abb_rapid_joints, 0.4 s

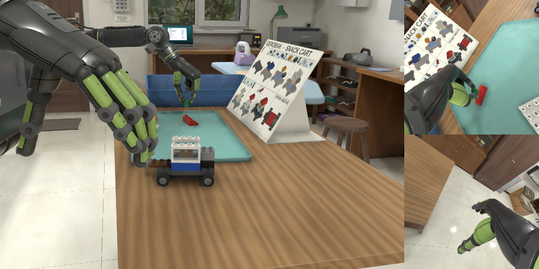R joints 143 88 -109 111 89 -86 23, 401 -422 1047, 1 0 -100, 100 0 1, 96, tips 15 -12 123, 21 106 124, 4 106 125, -13 107 122, -28 104 102. L joints 107 94 -103 101 95 -57 -9, 430 479 887, 1 0 -100, -97 26 -1, 3, tips 15 -33 124, 16 -58 126, 6 -44 66, -10 -41 58, -21 -40 53. Torso joints 310. Base. Camera 528 -783 1180, -4 95 -31, 100 4 2
T_ROB_R: MoveAbsJ [143.1,87.7,-109.3,111.4,89.1,-86.3,23.5], vmax, fine, tool0;
T_ROB_R: g_MoveTo 96.0;
T_ROB_R: Set_thumb [15.0,-12.0,123.1];
T_ROB_R: Set_index [21.1,105.6,124.2];
T_ROB_R: Set_middle [4.0,106.3,125.3];
T_ROB_R: Set_ring [-12.5,106.7,121.6];
T_ROB_R: Set_little [-28.1,104.4,102.2];
T_ROB_L: MoveAbsJ [106.7,94.1,-103.0,101.1,95.1,-56.5,-9.5], vmax, fine, tool0;
T_ROB_L: g_MoveTo 3.3;
T_ROB_L: Set_thumb [15.0,-32.6,124.3];
T_ROB_L: Set_index [15.8,-57.7,125.8];
T_ROB_L: Set_middle [6.3,-44.1,65.7];
T_ROB_L: Set_ring [-9.6,-40.7,57.9];
T_ROB_L: Set_little [-21.3,-40.5,52.6];
Set_torso [309.6];
Set_base [0.0,0.0,0.0];

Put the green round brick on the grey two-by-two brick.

T_ROB_R: MoveAbsJ [142.7,87.8,-109.0,111.4,89.1,-86.2,23.4], vmax, fine, tool0;
T_ROB_R: Set_thumb [14.9,-12.0,123.1];
T_ROB_L: MoveAbsJ [112.1,81.7,-107.5,112.1,80.4,-57.8,24.5], vmax, fine, tool0;
T_ROB_L: g_MoveTo 0.0;
T_ROB_L: Set_thumb [16.1,-46.9,119.6];
T_ROB_L: Set_index [18.1,-43.5,120.7];
T_ROB_L: Set_middle [6.3,-44.1,62.7];
T_ROB_L: Set_ring [-10.6,-41.7,55.9];
T_ROB_L: Set_little [-21.3,-41.5,51.6];
